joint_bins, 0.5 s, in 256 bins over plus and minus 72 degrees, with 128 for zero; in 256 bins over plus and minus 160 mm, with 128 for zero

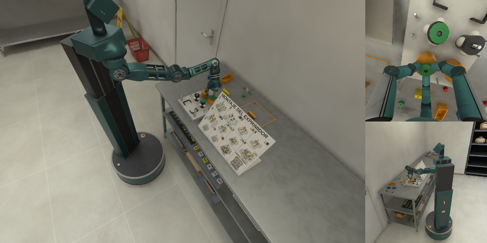R joints -49 66 36 -41 -101 -95, 518 398 99, 1 0 -100, -72 69 0, 24, tips 0 -22 152, 18 10 152, -16 9 151. Torso joints 645. Base. Camera 757 -549 1005, -27 55 -79, 88 48 3

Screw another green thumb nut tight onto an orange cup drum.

128 129 127 128 129 129 52 128 113 134 145 139 136 113 138 136 128 128 128 128
